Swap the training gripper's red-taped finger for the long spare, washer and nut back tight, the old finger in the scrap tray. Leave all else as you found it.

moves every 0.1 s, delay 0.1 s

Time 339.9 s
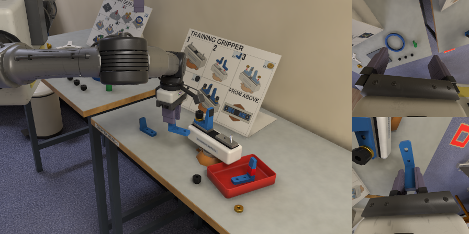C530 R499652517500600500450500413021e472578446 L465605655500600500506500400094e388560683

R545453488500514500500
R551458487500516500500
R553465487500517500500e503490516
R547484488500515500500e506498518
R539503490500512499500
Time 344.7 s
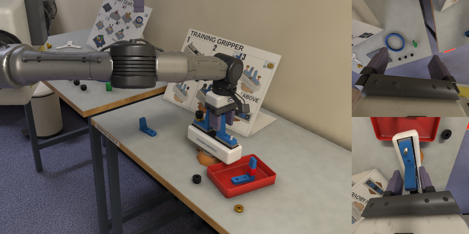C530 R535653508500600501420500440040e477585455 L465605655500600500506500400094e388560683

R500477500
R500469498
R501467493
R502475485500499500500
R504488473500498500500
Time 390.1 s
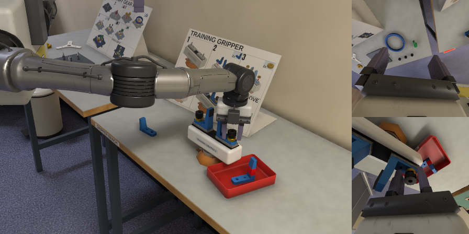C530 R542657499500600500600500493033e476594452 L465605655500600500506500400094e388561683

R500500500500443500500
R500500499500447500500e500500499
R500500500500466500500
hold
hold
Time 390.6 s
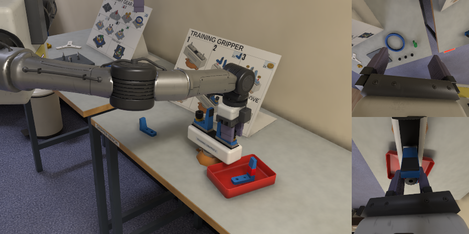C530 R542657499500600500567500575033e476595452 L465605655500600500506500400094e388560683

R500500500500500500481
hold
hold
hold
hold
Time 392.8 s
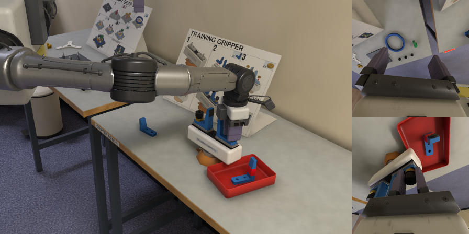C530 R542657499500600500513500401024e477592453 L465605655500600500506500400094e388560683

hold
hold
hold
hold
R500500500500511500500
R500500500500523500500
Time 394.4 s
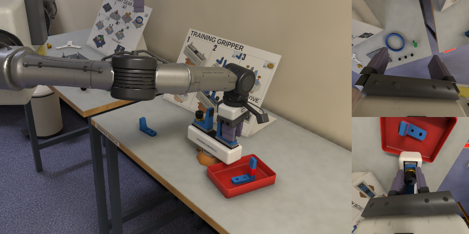C530 R542657499500600500432500426025e477591454 L465605655500600500506500400094e388560683

R500500500500530500500
R500500500500527500500
R500500500500518500500
hold
R500500500500503500500
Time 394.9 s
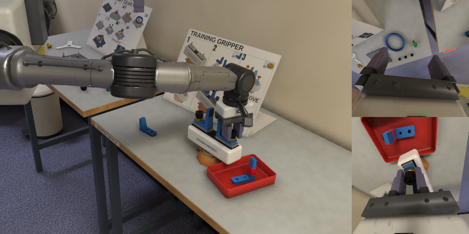C530 R542657499500600500407500464024e477590454 L465605655500600500506500400094e388560683

hold
hold
R500500499500501500516
hold
hold
hold
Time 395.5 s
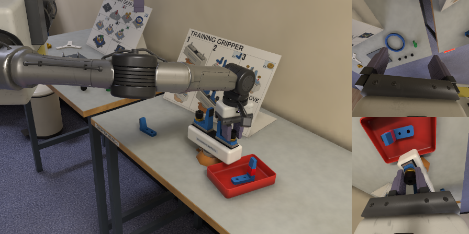C530 R542657499500600500406500466024e477590454 L465605655500600500506500400094e388560683

hold
R500500501
hold
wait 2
R500494500
R500487499500498500500
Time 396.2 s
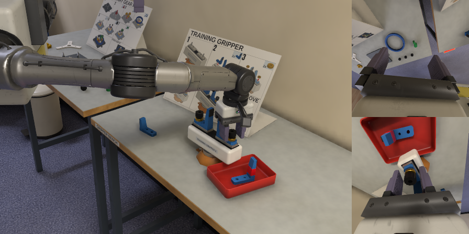C530 R542657499500600500406500466040e477590454 L465605655500600500506500400094e388560683

R499476497500493500500
R498466494500487500540e495478492
R496459489500477500540
R494457484500468500540
R492457481500462500540
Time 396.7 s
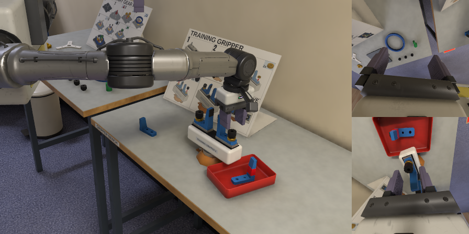C530 R541644496500600500414500449040e475582450 L465605655500600500506500400094e388560683

R492459480500461500540
R493466483500464500539
R494475486500470501500
R496486491500480501500
R498494494500488500500
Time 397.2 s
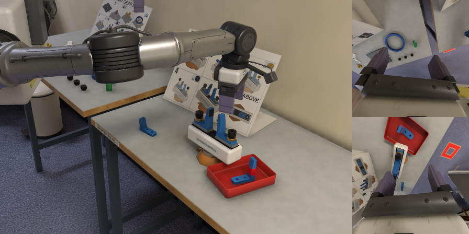C530 R537624487500600500463500407082e470574441 L465605655500600500506500400094e388560683

R499499497499494500500
hold
R500500501500500500500
hold
R500500500
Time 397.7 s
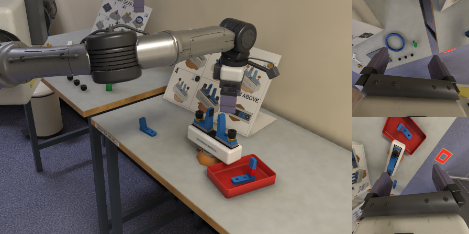C530 R536623485500600500474500403094e469574440 L465605655500600500506500400094e388560683

hold
hold
hold
hold
hold
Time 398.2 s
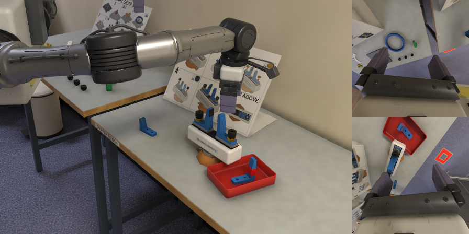C530 R536623485500600500474500404094e469574439 L465605655500600500506500400094e388560683

done
